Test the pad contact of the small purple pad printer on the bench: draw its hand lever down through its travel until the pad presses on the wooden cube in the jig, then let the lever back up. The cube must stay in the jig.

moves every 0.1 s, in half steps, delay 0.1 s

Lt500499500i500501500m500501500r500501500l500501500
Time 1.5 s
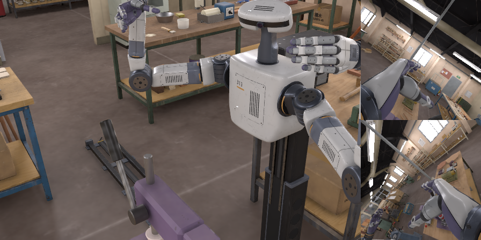C528 R466571554559508419419504442096t515488623i521606624m504606625r487607622l472604602e452649619 L557566444402504518518538591096t515512623i521394624m504394625r487393622l472396602e611656443

L490506504501500497500t500489501i500512501m500512500r500512500l500509505
L475514506498498494500t500488501i500515501r500512500l500508504
L451526512497496488500t500486501i500513500m500512500r500512500
L425538519497494481500i500501500m500507500r500507500l501509503
L407548525496492474500t500489501i500505501m500503500r500507500
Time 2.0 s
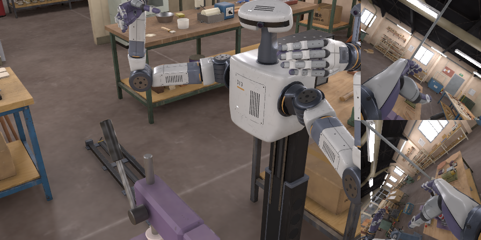C528 R466571554559508419419504442096t515488623i521606624m504606625r487607622l472604602e452649619 L548572447402513515519537591071t515496625i521410625m504409625r488409622l473409608e611656443

L401552527494492475500t500496500i500505500m500505500r500505500l500503501
L399552528494492475500i500503500m500505500r500504500
L398554526495494477500t500503500i500498500m500501500l499498499
L397556527495492477500t500486499i500506500m500504500
L397558527496492479500t500501500i500499500m500500499
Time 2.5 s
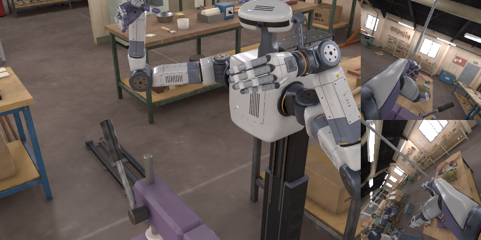C528 R466571554559508419419504442096t515488623i521606624m504606625r487607622l472604602e452649619 L522586453406534508521537590060t515489625i521414626m504414625r488414622l473415610e604651442

L398556529496492479500t500490499i500506500m500505500
L398556529495492482500t500506499i500499499m500499500l500501500
L399556531495492484500m500499500l499496499
L400556530495490484500t500507500
L399556531496490486500i500499500
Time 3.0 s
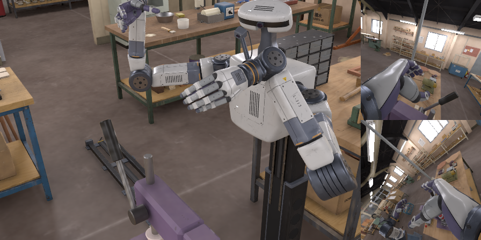C528 R466571554559508419419504442096t515488623i521606624m504606625r487607622l472604602e452649619 L497601460412548499520538590060t515491624i521415625m504415625r488414622l473415610e582650443

L399556531497490488500l500500499
L397556532495490489500l500500499
L399556531495490489500l500500499
L403556530496492490500l499496498
L413550527496492493500e436502533
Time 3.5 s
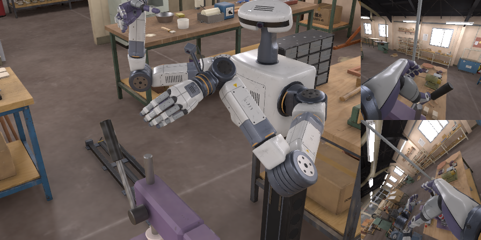C528 R466571554559508419419504442096t515488623i521606624m504606625r487607622l472604602e452649619 L471615467418557490516539591062t515492624i521415625m504414625r488414622l474417611e561652450

L431540522497492495500
L453526515498494497500
L475516509
L489506502l500501500
L499502498l499496499
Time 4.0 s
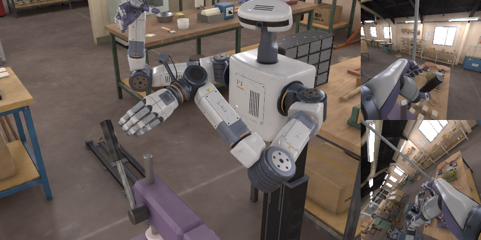C528 R466571554559508419419504442096t515488623i521606624m504606625r487607622l472604602e453649619 L460622471420559486514540591062t515492624i521415625m504414625r488414622l474418611e553652455

hold
hold
L488508500t500495500i500505500m500505500r500505500l499499499
L475518497i500506500l500506499
L462528496t500495500i500505500m500505500r500505500
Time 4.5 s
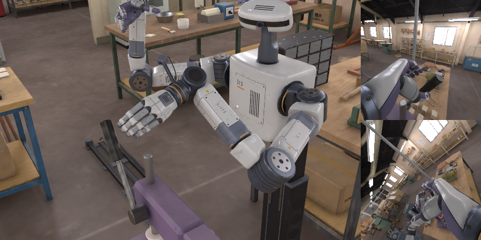C528 R466571554559508419419504442096t515488623i521606624m504606625r487607622l472604602e453649619 L458624471420559486514540591055t515489624i521419625m504418625r488418622l473417611e552653455

L458532493t500496500i500505500m500505500r500505500l499505498
L456532494t500496500i500505500m500505500r500505500l499501499
L458530493t500496500i500505500m500505500r500505500l500504500
L468524494t500496500i500504500m500504500r500505500l500505500e493502504
L481516496t500496500i500504500m500504500r500505500l500505500e495500503
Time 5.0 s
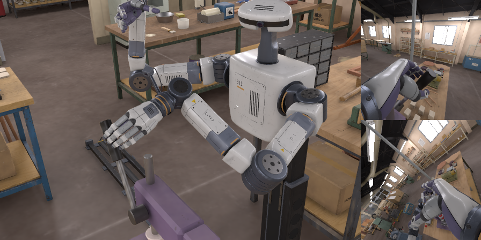C528 R466571554559508419419504442096t515488623i521606624m504606625r487607622l472604602e453649619 L448631469421559486514540591041t515483624i521427625m504426625r488426622l473425609e549656458

L492506498t500496500i500504500m500504500r500505500l500505500
L497502499t500496500i500504500m500504500r500505500l500505500
Lt500496500i500504500m500504500r500505500l500505500
Lt500495500i500504500m500504500r500505500l500505500
Lt500495500i500504500m500504500r500500499l500505500
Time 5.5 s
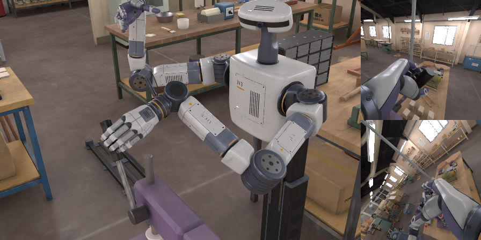C528 R466571554559508419419504442096t515488623i521606624m504606625r487607622l472604602e453649619 L446632469420559486514540591029t515476624i521433625m504432625r488432622l472433609e548656458

Lt500495500i500504500m500504500l500505500
L497504507496500498500t499495500i500504500m500505500r500499500l500505500
L492508514492500495500t499500500i500504500m500499500l500505500
L483520530485500491500t500499500i501500500m500501500l500501500
L474532542477500486500t501485496i500507498m500505498r500502499
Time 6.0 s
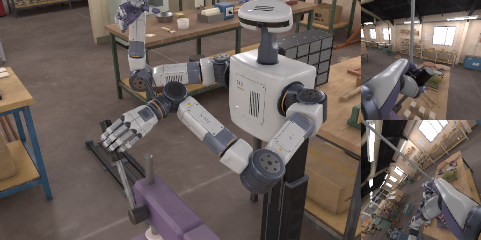C528 R466571553559508419419504442096t515488623i521606624m504606625r487607622l472604602e452649619 L446633470422560484514543589022t515472625i521437626m504433626r487431622l472440609e548656459

L471542551471500480500t503471489i499514495m500510497r500505499
L469548552468500480500t504466484i499519492m500512495r500506498l501501500e466494529
L472554553467500478500t503471486m500513495l501503499e465494531
L475556551468500480500t502473487i499517493r501508498l503506498e470498528
L480558551469502481500t501475488i498514495r501507498l504508498e470504531
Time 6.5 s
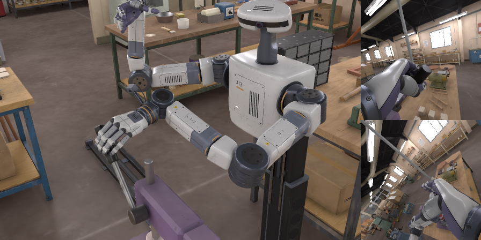C528 R465571553559508419419504442096t515488623i521606624m504606625r487607622l472604602e453649619 L437646480434566465524563574006t518461622i522442623m504438625r487431621l470436609e539655467

L483562548469502481500t500476489l505507498e475508528
L487566546469500481500
L489570542469500481500
L491570539469500481500t500476488l506505499
L495572534469500481500e484514524
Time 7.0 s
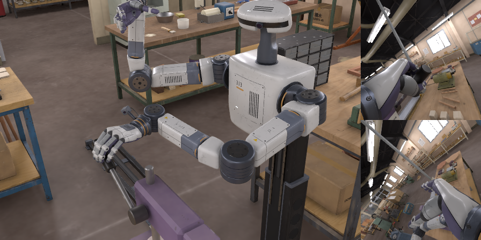C528 R465571553559508419419504442096t515488623i521606624m504606625r487607622l472604602e452649619 L433662488446564446537576553006t517461622i521442623m504438625r488431621l470435609e533657474

L498574530469502481500
L500574526469502481500t499476488i499514495m501509496l505505499
L504572521470500483500
L506568517473500484500
L509556514478500488500e493516516
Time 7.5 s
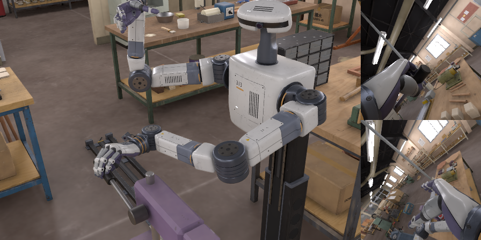C528 R465571553559508419419504442096t515488623i521606624m504606625r487607622l472604602e452649619 L431680490456556429551580532005t516460621i520442623m504439625r488431621l472433609e529662479

L510538512485502491500t499477490i500515495m500508497l503505499
L510522512
L510510512497500499500
hold
hold
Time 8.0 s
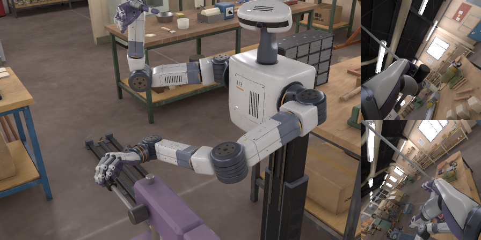C528 R465571553559508419419504442096t515488623i521606624m504606625r487607622l472604602e453649619 L431685490459552425554580525003t516459621i521441624m504440625r488431621l472432609e529662481

L510512512499502498500
L510520512495502496500
Lt504476487i499518493m500508496r500505499l501501500
L510516512
hold
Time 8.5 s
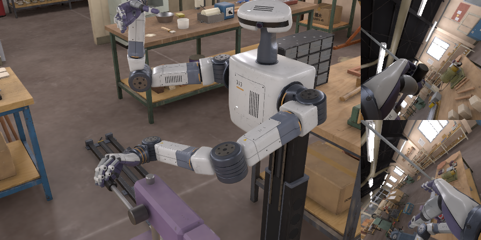C528 R465571553559508419419504442096t515488623i521606624m504606625r487607622l472604602e453649619 L431686489460551424556580523000t517453620i520439624m504442624r487431622l472429609e529663481

Lt502483491l501502500
hold
L515502516502502503500
L513490518506502506500
L513470518512500511500
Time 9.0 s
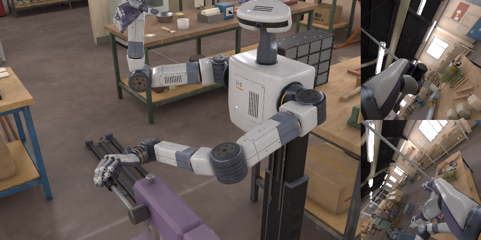C528 R464571553559508419419504442096t515488623i521606624m504606625r487607622l472604602e453649619 L431686489459553425556579526000t518451618i520440624m504444623r487432621l472427610e529663481

L515446516521500518500e504484488
L516430514528500522500e507480484
L518422510531502523500e509482480
L522420505532502525500e512486478
L524420501532500525500e514484477
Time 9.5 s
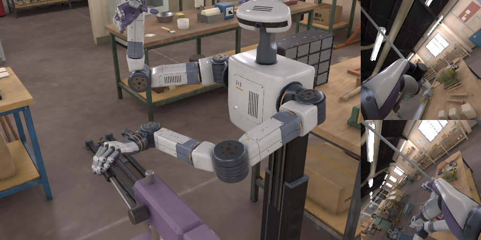C528 R464571553559508419419504442096t515488623i521606624m504606625r487607622l472604602e452649619 L431671489451562439544578544000t518451618i520440624m504444623r487432621l472427610e531659477

L527420495534500524500e518482472
L530422491534500524500
L534424486532500525500t501483490i500519493r500505499l501503499
L536426482532500525500
L538428478532500525500
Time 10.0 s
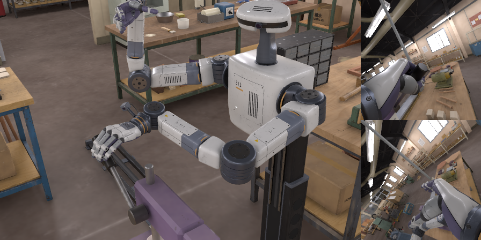C528 R464571553559508419419504442096t515488623i521606624m504606625r487607622l472604602e452649619 L433655485440567456532570564000t518451618i521440624m504444623r487432622l472427609e534656471

L541430474534500524500e527496471
L543436471534498524500e530494469
L544438465531498523500
L546444464531500523500
L546450464529500520500
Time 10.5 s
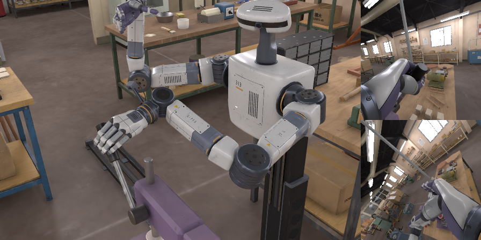C528 R464571553559508419419504442096t515488623i521606624m504606625r487607622l472604602e453649619 L439640476428565475520554582000t518451618i521441624m504444623r487433622l472427609e541655464

L541460472523498518500t500491496i499510497m500502499r500503499l500501500
L533472481516498514500t499500500i500501500m500501500r500499500l500499500
L525482494510498508500t500502500i500498500m500498500r500498500l500498500
Lt500503500i500496500m500496500r500496500l500496500
L521488499500498504500t499512501i500489500m500488500r500491500l500490500
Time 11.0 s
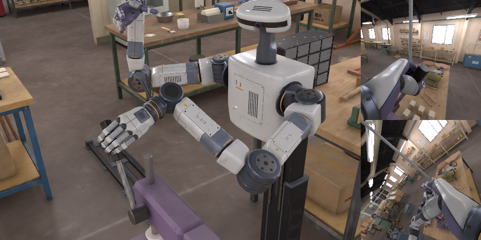C528 R464571554559507419419504442096t515488623i521606624m504606625r487607622l472604602e452649619 L443634470422561485516541590002t518456620i521438624m504441624r487430622l472425609e547657460

Lt497527503i500479500m500481499r500484499l501490501
Lt497531503i500483500m500482499l500493500
Lt498520502i500494500m500488500r500497500l500501500
Lt499506501i500502501m500498501r500505500l499502500
L494500502t500498501m500503501l500503500
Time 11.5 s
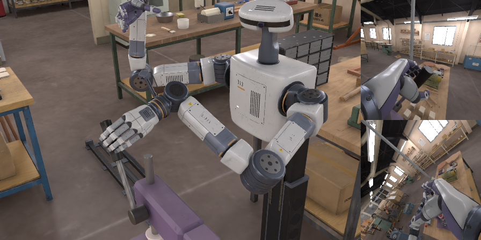C528 R466570554559508419419504442096t515488623i521606624m504606625r487607622l472604602e453649619 L446633470421560485514542590054t515488624i521420625m504417624r487417622l473416609e548657459

L494500502
Lt500499500
hold
hold
hold
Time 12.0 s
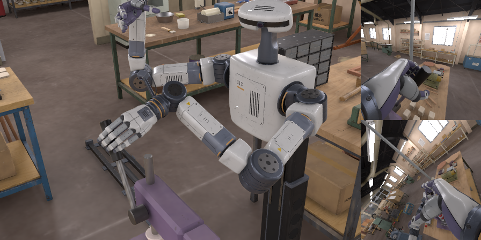C528 R466570554559508419419504442096t515488623i521606624m504606625r487607622l472604602e452649619 L445633470421560485514542590049t515486624i521421626m504421625r487420621l473418609e547657460

L508494502t500505500i500495500m500495500r500496500l500495500
L519486504t500517500i500483500m500483500r500484500l500486497e507490493
L539470506i500483500m500484500l500487497e515482486
L556458510t500511500r500489500e516480485
L570448513l500497499e520476483
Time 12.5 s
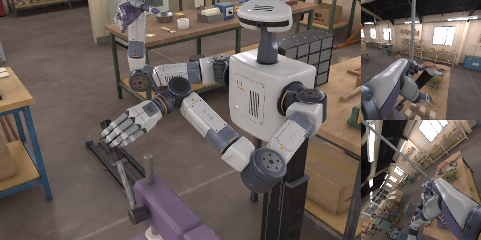C528 R466571554559508419419504442096t515488623i521606624m504606625r487607622l472604602e453649619 L452628471421559485514542590083t515502624i521404626m504404625r487404622l473404606e549654457

L573444515e522470482
L573444515
L568448514
L551460510
L536472505
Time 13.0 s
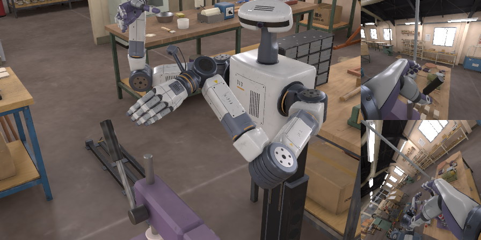C528 R466571554559508419419504442096t515488623i521606624m504606625r487607622l472604602e453649619 L468615475421559485514542590085t515503625i521403626m504404625r487402622l473403606e553648454

L518488503
hold
hold
L498500501
hold
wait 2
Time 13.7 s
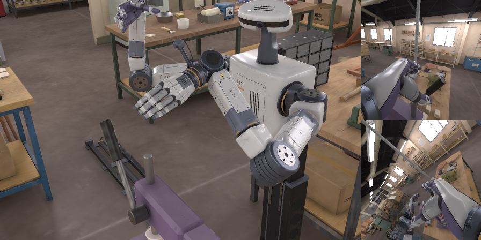C528 R466571554559508419419504442096t515488623i521606624m504606625r487607622l472604602e452649619 L472613475421560485514542590085t515503625i521403626m504404625r487402622l473403606e554646454

L502500499
L503498498
hold
hold
hold
hold
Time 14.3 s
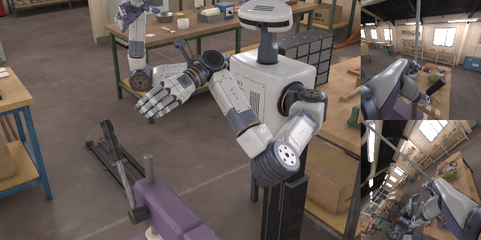C528 R466571554559508419419504442096t515488623i521606624m504606625r487607622l472604602e452649619 L472613475421560485514542590085t515503625i521403626m504404625r487402622l473403606e554646453

hold
hold
hold
hold
hold
